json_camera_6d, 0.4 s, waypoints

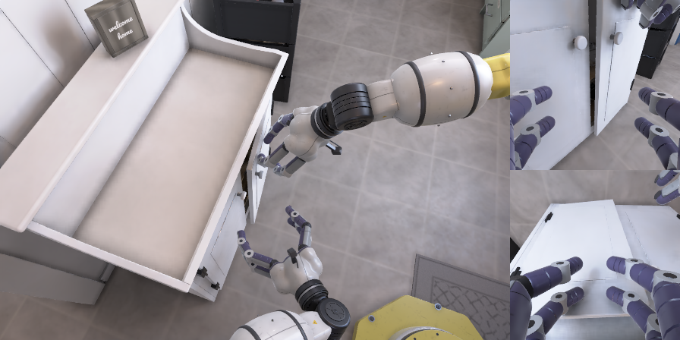R 59 -55 1001, -48 26 84, -30 85 -43, 39, tips 29 -33 234, 29 33 234, -29 33 234, -29 -33 234. L 43 193 1033, -42 -55 72, 89 -42 20, 148, tips 29 87 234, 29 -87 234, -29 -86 235, -29 87 235. Camera 1432, -1 -45 -89
{"right": {"position": [0.059, -0.055, 1.001], "rotation": [0.826, 0.459, 0.328, -0.302, 0.850, -0.431], "gripper": 0.039, "thumb": [0.029, -0.033, 0.234], "index": [0.029, 0.033, 0.234], "middle": [-0.029, 0.033, 0.234], "ring": [-0.029, -0.033, 0.234]}, "left": {"position": [0.043, 0.193, 1.033], "rotation": [-0.190, -0.722, -0.665, 0.888, -0.416, 0.198], "gripper": 0.148, "thumb": [0.029, 0.087, 0.234], "index": [0.029, -0.087, 0.234], "middle": [-0.029, -0.086, 0.235], "ring": [-0.029, 0.087, 0.235]}}

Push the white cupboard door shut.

{"right": {"position": [0.031, -0.061, 1.005], "rotation": [0.810, 0.479, 0.338, -0.325, 0.846, -0.423], "gripper": 0.039, "thumb": [0.029, -0.033, 0.234], "index": [0.029, 0.033, 0.235], "middle": [-0.029, 0.033, 0.235], "ring": [-0.029, -0.032, 0.235]}, "left": {"position": [0.043, 0.192, 1.033], "rotation": [-0.191, -0.722, -0.665, 0.888, -0.415, 0.197], "gripper": 0.148, "thumb": [0.029, 0.087, 0.234], "index": [0.029, -0.087, 0.234], "middle": [-0.029, -0.087, 0.235], "ring": [-0.029, 0.086, 0.234]}}
